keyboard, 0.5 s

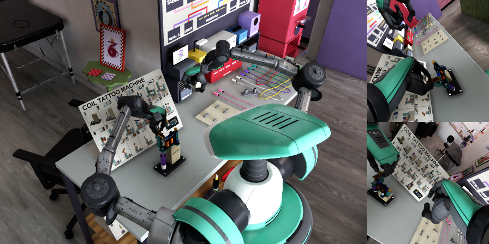R 40 752 1079, 1 100 0, -85 1 52, 7, tips 17 31 106, 18 63 108, 7 44 74, -10 40 66, -22 39 60. L -95 847 951, 5 100 1, -59 4 -81, 6, tips 16 -32 124, 16 -61 125, 6 -44 72, -9 -40 65, -22 -39 58. Base. Camera 1950, 0 65 76, 100 0 0

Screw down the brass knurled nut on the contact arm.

L> x6 thumb -4 -9 -1 index 4 8 -2
